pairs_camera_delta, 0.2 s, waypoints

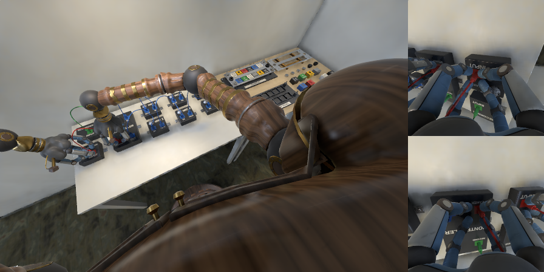R -482 13 770, -16 54 83, -94 -33 3, 33, tips 0 -26 178, 26 -1 178, 0 26 178, -26 0 178. L -623 84 736, 33 24 91, -28 95 -15, 25, tips 0 19 176, 25 1 178, -1 -25 178, -21 0 177. Base. Camera 752, 0 -47 -88

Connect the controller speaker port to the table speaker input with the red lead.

R: position x=-1 y=+0 z=+0 rotation rx=+0.5 ry=+0.9 rz=-0.5 grip=+3 thumb thumb_x=+0 thumb_y=-2 thumb_z=+0 index index_x=+1 index_y=+1 index_z=+0 middle middle_x=+1 middle_y=+2 middle_z=+1 ring ring_x=-1 ring_y=+0 ring_z=+1 | L: position x=+0 y=+2 z=+2 rotation rx=-0.1 ry=+0.0 rz=-0.1 grip=+12 thumb thumb_x=+0 thumb_y=+12 thumb_z=+5 index index_x=+1 index_y=+0 index_z=+0 middle middle_x=+0 middle_y=-1 middle_z=+0 ring ring_x=-5 ring_y=+0 ring_z=+2 | base forward=+0 left=+0 turn_left=+0.0
